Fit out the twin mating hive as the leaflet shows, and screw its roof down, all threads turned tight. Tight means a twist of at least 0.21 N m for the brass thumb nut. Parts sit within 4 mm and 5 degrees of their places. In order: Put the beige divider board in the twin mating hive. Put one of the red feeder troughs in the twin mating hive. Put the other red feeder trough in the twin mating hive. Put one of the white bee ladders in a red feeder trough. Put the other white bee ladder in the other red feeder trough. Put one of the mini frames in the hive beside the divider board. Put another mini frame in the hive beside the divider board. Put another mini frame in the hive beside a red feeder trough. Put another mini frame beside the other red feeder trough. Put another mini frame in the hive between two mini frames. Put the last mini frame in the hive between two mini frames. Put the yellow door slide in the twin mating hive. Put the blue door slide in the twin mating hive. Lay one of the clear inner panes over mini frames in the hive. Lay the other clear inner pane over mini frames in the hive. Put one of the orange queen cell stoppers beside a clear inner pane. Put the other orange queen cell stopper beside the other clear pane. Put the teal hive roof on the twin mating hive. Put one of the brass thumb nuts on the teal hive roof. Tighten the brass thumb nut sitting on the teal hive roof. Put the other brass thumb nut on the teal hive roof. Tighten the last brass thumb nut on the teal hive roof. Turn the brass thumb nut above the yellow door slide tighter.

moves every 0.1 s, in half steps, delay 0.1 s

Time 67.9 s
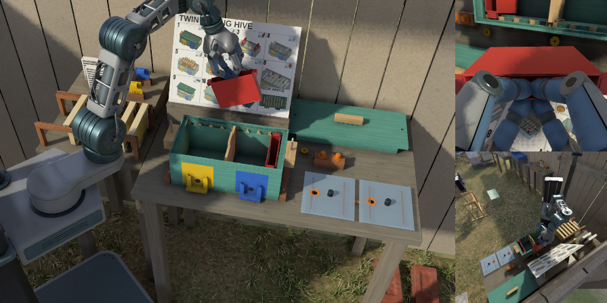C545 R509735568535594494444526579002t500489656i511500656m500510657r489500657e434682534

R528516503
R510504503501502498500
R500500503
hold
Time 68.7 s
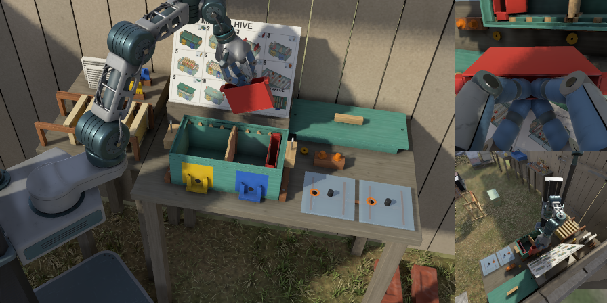C545 R517741567537593494450525583002t500489656i511500656m500510657r489500657e439684530

R530584492
R529586491504500498500
R529584494
R525574493503500500500
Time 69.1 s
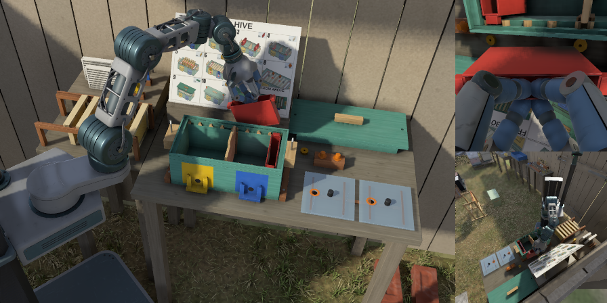C545 R523758566538592495450525583002t500489656i511500656m500510657r489500657e444685526

R518560493503498500500
R510546497
R500534500
R490520503
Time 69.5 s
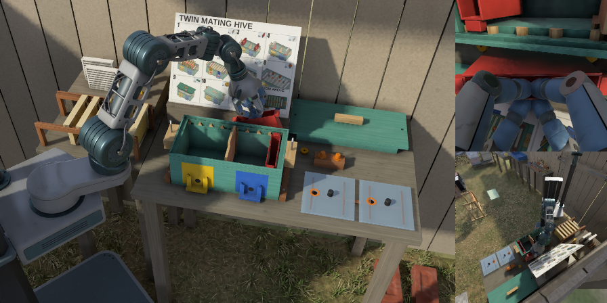C545 R527772565538592497450524583002t500489656i511500656m500510657r489500657e449688526

R479512502
R464504506502500504500
R450502511501500508500t500522486m499462466
R440502511502500511500
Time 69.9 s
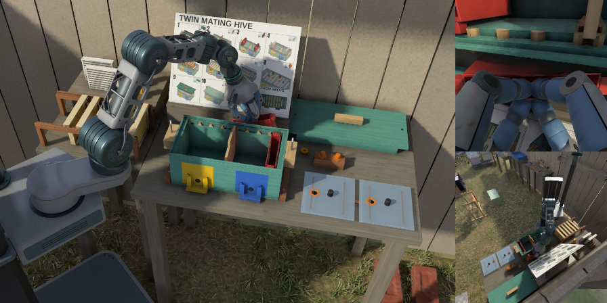C545 R523775566538593498450523583002t500489656i511500656m500510657r489500657e447687526

R433502513502500514500
R433502513502500514500
R433504513502500514500
R435504512502500514500
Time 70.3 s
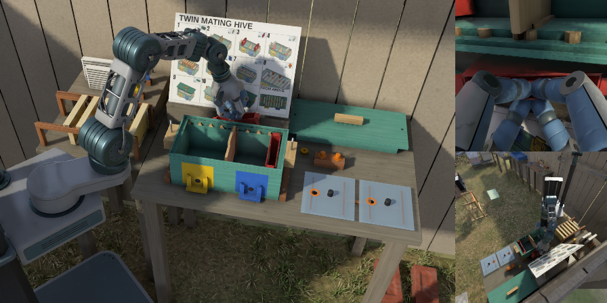C545 R509776568529596499448517584002t500489656i511500656m500510657r489500657e442684524

R435504512502500514500e487492488
R433506513502500514500m499462466
R435506512502500514500m499462466
R433504513502498514500m499462466
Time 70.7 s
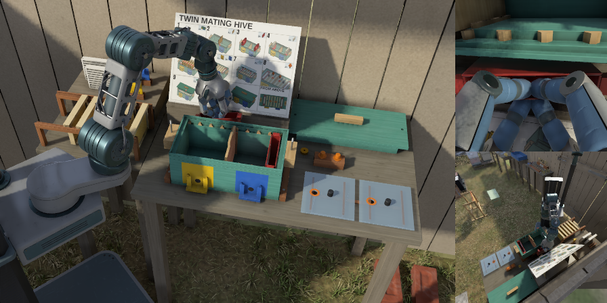C545 R495777571520598501447510584002t500489656i511500656m500510657r489500657e439682522

R435506512502498514500t500521486m499462466
R437506511502500514500m499462466
R439506512502500514500m499462466
R442506512502500514500m499462466
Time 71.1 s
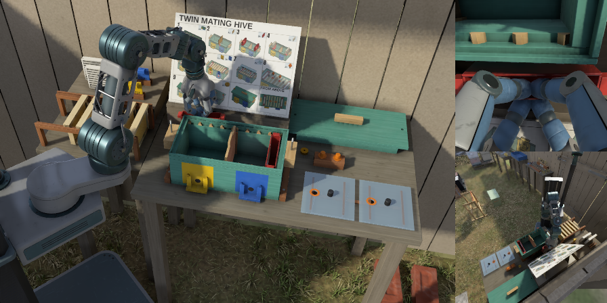C545 R480778574511599502446504584002t500489656i511500656m500510657r489500657e435680521

R447504508503500512500m499462466
R462500507501500508500m499462466
R479492505501500506500m499462466
R496474502m499462466
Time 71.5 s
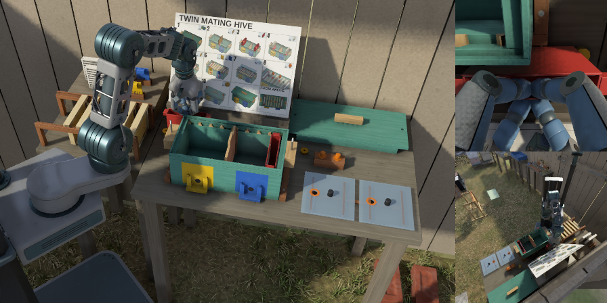C545 R469779576503600504446498584002t500489656i511500656m500510657r489500657e433679521

R507450498m499462466
R507424498m499462466
R504404501m499461466
R502392501499500502500t499521487m499461466
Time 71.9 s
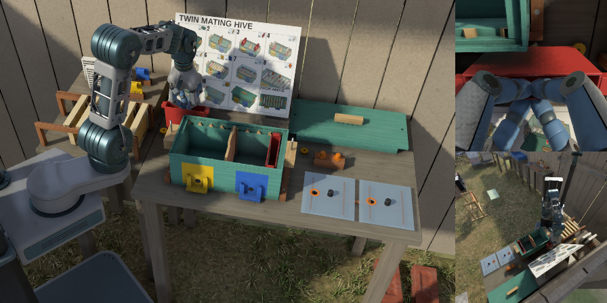C545 R469769576502600505446497584002t500489656i511500656m500510657r489500657e431677517

R502394501496500502500m499461466
R502412501m498461466
R500436503m498461466
R500466503m498461466
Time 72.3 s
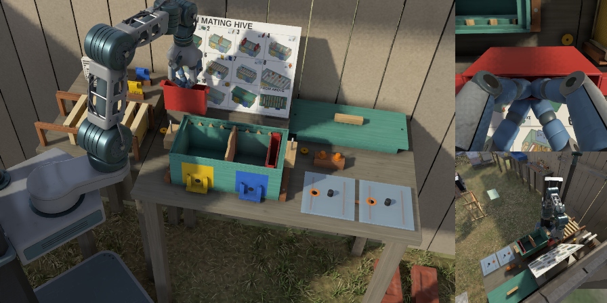C545 R469748576501600503446498584002t500489656i511500656m500510657r489500657e428676515

Ri464499470m498461466
R500500500i464499470m498461466
Rt499521487i464499470m498461466r537499469
R500498497500502500500t499521487i464499470m498461466r537499469
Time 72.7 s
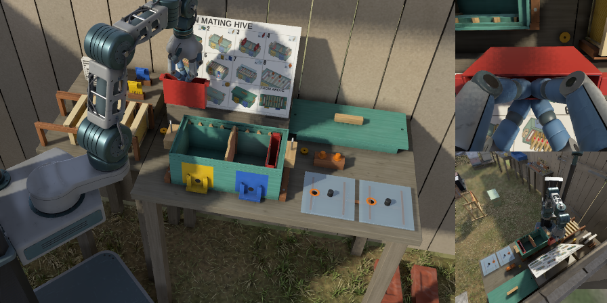C545 R469743577501600503446498584002t500489656i511500656m500510657r489500657e428676515

R505496486500514500500t499521487i464499470m498461466
R509492474499530502500t499521487i464499470m498461466r537499470
R509490467496536502500t499521487i464499470m498461466r537499470
R508492469494538501500t499521487i464499470m498461466r537499470
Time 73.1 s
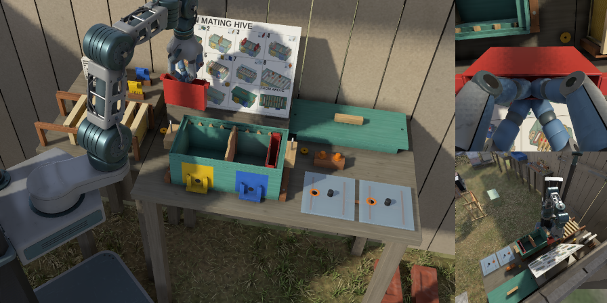C545 R470742574501600503455498589002t500489656i511500656m500510657r489500656e428676514

R508494469496538502500t499521487i464499470m498461466r537499470
R508494466499538502500t499521487i464499470m498461466r537499470
R509494464500538500500t499521487i464499470m498461466r537499470
R506494468500536500500t499521487i464499470m498461466r537499470
